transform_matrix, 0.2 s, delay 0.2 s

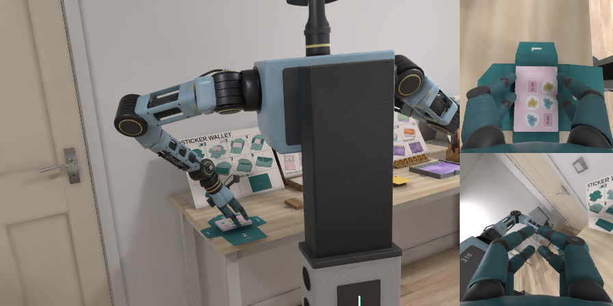R 394 -63 1226, -3 100 -7, 70 -3 -71, 4, tips 19 -10 131, 19 10 131, -19 10 131, -19 -10 131. L 334 206 835, 14 -48 -86, -96 -28 0, 61, tips 19 38 131, 19 -38 131, -19 -42 131, -19 42 131. Base. Camera -906 363 1350, 97 -12 -22, -14 -99 -8
right matrix: 0.711 0.703 -0.034 0.394 0.075 -0.027 0.997 -0.063 0.699 -0.711 -0.072 1.226; gripper: 0.004; thumb: 0.019 -0.010 0.131; index: 0.019 0.010 0.131; middle: -0.019 0.010 0.131; ring: -0.019 -0.010 0.131
left matrix: 0.241 -0.960 0.140 0.334 -0.831 -0.279 -0.482 0.206 0.502 -0.001 -0.865 0.835; gripper: 0.061; thumb: 0.019 0.038 0.131; index: 0.019 -0.038 0.131; middle: -0.019 -0.042 0.131; ring: -0.019 0.042 0.131
base: 0.000 0.000 0.000

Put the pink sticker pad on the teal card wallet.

right matrix: 0.711 0.703 -0.034 0.393 0.075 -0.027 0.997 -0.063 0.700 -0.711 -0.072 1.226; thumb: 0.019 -0.009 0.131
left matrix: 0.242 -0.960 0.139 0.334 -0.831 -0.280 -0.482 0.206 0.501 0.001 -0.865 0.826; gripper: 0.060; middle: -0.019 0.001 0.119; ring: -0.019 -0.001 0.119
